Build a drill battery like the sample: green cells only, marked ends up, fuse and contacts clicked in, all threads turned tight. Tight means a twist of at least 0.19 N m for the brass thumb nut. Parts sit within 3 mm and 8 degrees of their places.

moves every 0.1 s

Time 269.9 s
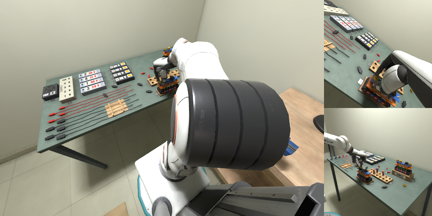C554 R497613392496600507446492584007t518547676i524586678m509563599r486559588l469558579e515525264

Rt506512497i500488496
R500499499t504502499i500497499
Rt503494500i499504500
Ri499505500
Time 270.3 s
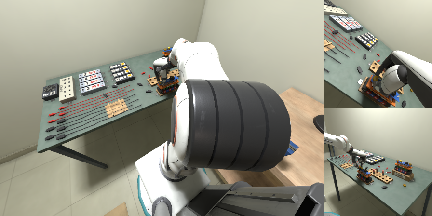C554 R497613392496600507446492584011t521543676i523588678m509563599r486559588l469558579e515525263

hold
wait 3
Rm500500502r500500502l500500501
Rt500500501i499501500m499500503r499500503l501498504
Rm499500503l501498504
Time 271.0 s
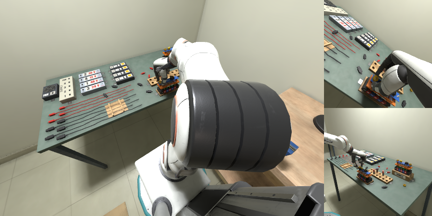C554 R497613392496600507446492584016t521540676i522592678m509563601r486558590l470557582e515525263

Rt500503500i500495500m499499505r500499504l501498504
Rt500506500m500499504
Ri500494500r500499502
Rt500504500i500499500
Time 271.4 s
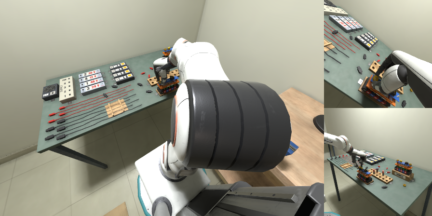C554 R497613392496600507446492584009t521545677i522588679m509562605r486557594l470555584e515525263

Rt500503499i500495499
Rt501508498i502489497m500500496r500500496l500501497
Rt501513496i502484495l501500496
Rt501514496m500500495r500500496l501501496
Rt501515496i502484495m500500495r500500496l501501496
